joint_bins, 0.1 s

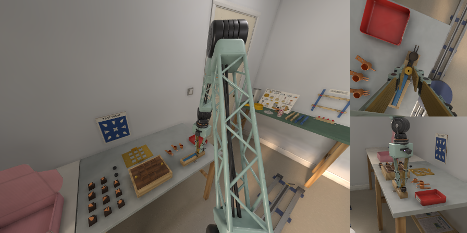R joints 37 40 118 0 23 -141, 564 -407 84, 0 0 -100, -97 -24 0, 24. Torso joints 145. Camera 56 161 801, 74 -48 -48, -54 -84 0

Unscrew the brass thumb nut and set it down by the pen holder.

128 128 128 128 128 100 31 128
